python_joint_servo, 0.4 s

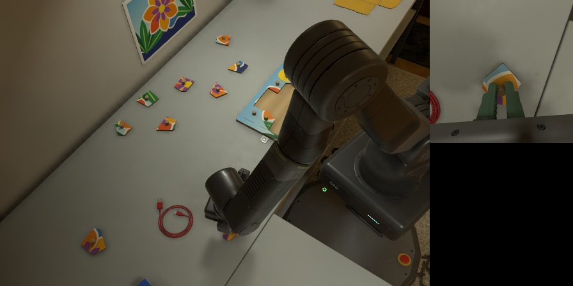R joints 14 48 102 0 31 137, 459 -166 21, 0 0 -100, -50 87 0, 11. Torso joints 468. Base. Camera 653 114 937, -30 -47 -83, -77 63 -8
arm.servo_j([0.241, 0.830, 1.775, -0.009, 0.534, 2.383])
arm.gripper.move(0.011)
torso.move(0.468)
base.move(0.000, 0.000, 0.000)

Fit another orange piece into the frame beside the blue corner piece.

arm.servo_j([0.243, 0.788, 1.777, -0.008, 0.575, 2.376])
arm.gripper.move(0.000)
